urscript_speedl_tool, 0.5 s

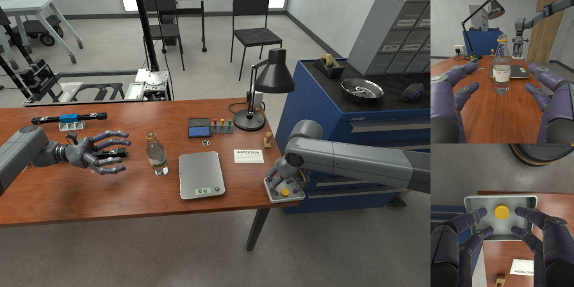R 260 675 420, 0 100 0, -99 0 -13, 53, tips 22 -38 176, 22 34 175, -22 28 176, -22 -29 176. L -341 558 497, 99 9 12, 12 0 -99, 100, tips 22 60 176, 22 -60 175, -22 -60 176, -22 60 176. Camera 696, 0 72 69, 100 0 0

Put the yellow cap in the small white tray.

speedl(in_tool([0.000, 0.000, 0.000, 0.00, 0.00, 0.00]), a=5) # right
rq_move(169) # right
set_thumb([-0.001, 0.020, 0.000]) # right
set_index([0.000, 0.000, 0.001]) # right
set_middle([0.000, 0.002, 0.000]) # right
set_ring([0.000, 0.000, 0.000]) # right
speedl(in_tool([0.000, 0.000, 0.000, 0.00, 0.00, 0.00]), a=5) # left
rq_move(85) # left
set_thumb([0.000, 0.000, 0.000]) # left
set_index([0.000, 0.000, 0.000]) # left
set_middle([0.000, 0.000, 0.000]) # left
set_ring([0.000, 0.000, 0.000]) # left
